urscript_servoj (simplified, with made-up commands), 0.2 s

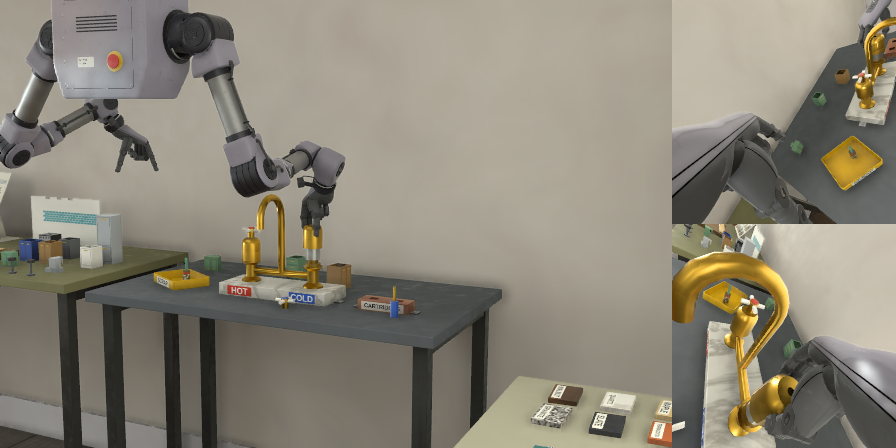R joints -1 19 103 44 -74 -44, 440 -291 200, 0 -1 -100, 68 74 0, 47, tips 14 15 124, 23 77 125, 5 78 125, -11 40 59, -27 38 54. L joints -6 36 132 45 -80 -5, 414 304 358, 0 0 -100, -85 53 0, 71, tips 15 12 123, 26 -105 125, 5 -44 74, -11 -40 66, -27 -38 59. Torso joints 713. Base. Camera -1674 -1403 561, 89 44 -14, 44 -90 0
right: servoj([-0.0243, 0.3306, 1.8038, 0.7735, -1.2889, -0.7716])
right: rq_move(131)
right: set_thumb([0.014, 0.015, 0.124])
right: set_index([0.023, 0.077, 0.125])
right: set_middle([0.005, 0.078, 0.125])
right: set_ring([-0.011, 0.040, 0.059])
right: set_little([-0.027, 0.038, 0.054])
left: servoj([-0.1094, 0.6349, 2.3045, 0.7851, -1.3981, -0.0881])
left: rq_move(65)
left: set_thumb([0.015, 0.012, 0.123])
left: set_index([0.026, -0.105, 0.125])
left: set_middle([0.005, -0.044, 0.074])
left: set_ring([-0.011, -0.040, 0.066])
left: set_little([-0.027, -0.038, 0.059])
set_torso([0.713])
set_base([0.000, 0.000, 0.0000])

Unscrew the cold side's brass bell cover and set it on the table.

right: servoj([-0.0228, 0.3645, 1.8881, 0.7905, -1.3452, -0.7028])
right: rq_move(170)
right: set_thumb([0.017, 0.045, 0.117])
right: set_index([0.022, 0.062, 0.122])
right: set_middle([0.005, 0.062, 0.121])
right: set_ring([-0.011, 0.041, 0.057])
right: set_little([-0.027, 0.039, 0.053])
left: servoj([-0.1091, 0.6332, 2.3045, 0.7837, -1.3993, -0.0890])
left: set_thumb([0.015, 0.013, 0.123])
left: set_middle([0.005, -0.043, 0.074])
